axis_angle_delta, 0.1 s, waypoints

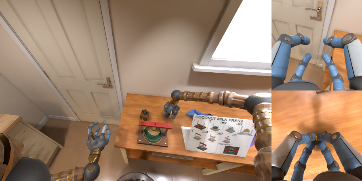R 675 -241 887, 0 0 -100, 87 49 0, 12, tips 0 -15 179, 13 0 179, 0 16 178, -19 0 179. L 442 299 1031, 95 21 -22, 30 -58 76, 55, tips 0 37 179, 37 0 179, 0 -37 179, -37 0 179. Base. Camera 117 9 1749, 70 8 -71, 11 -99 0

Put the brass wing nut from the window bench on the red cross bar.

right position: -0.8 0.2 4.3; rotation: -0.41 0.90 -0.12 0.1; gripper: 0.1; thumb: 0.0 0.8 -0.4; index: -1.1 -0.1 -0.7; middle: 0.0 -1.0 -0.5; ring: 1.3 -0.1 -0.7
left position: 0.0 0.1 0.0; rotation: -0.97 -0.25 0.08 0.1; gripper: 5.6; thumb: 0.0 0.1 0.0; index: 0.0 0.0 0.0; middle: 0.0 0.0 0.0; ring: 0.0 0.0 0.0
base: 0.0 0.0 0.0
